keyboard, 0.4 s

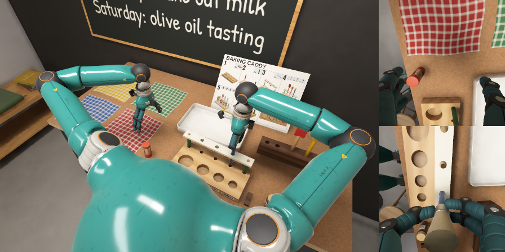R 173 648 545, -1 100 -1, 45 1 89, 12, tips 0 -17 129, 12 12 130, -12 12 130. L -182 682 714, -1 100 0, 58 1 81, 126, tips 0 75 145, 12 -74 147, -12 -74 147. Base. Camera 828, 0 71 70, 100 0 0

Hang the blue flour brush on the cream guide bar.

R> f3 x12
